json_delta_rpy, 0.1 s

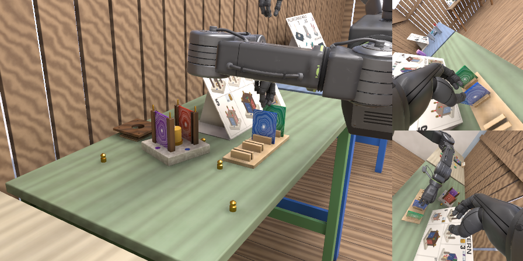R 422 -319 383, 0 0 -100, 45 89 0, 21, tips 12 23 104, 20 56 105, 6 56 105, -8 33 55, -18 33 50. L 376 -152 137, 1 4 -100, 12 99 4, 14, tips 13 -26 103, 20 -53 105, 5 -54 105, -8 -34 54, -18 -33 50. Base. Camera 30 973 502, 43 -83 -36, -89 -46 -1

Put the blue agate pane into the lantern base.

{"left": {"position": {"x": -0.1, "y": -0.2, "z": -8.1}, "rotation": {"roll": 0.0, "pitch": 0.0, "yaw": 0.2}, "grip": 0.22, "thumb": {"thumb_x": -0.1, "thumb_y": 5.6, "thumb_z": 1.8}, "index": {"index_x": 0.1, "index_y": -3.6, "index_z": 1.1}, "middle": {"middle_x": 0.0, "middle_y": -2.8, "middle_z": 1.1}, "ring": {"ring_x": 0.5, "ring_y": 0.0, "ring_z": 2.5}, "little": {"little_x": -0.4, "little_y": 0.0, "little_z": 2.1}}}
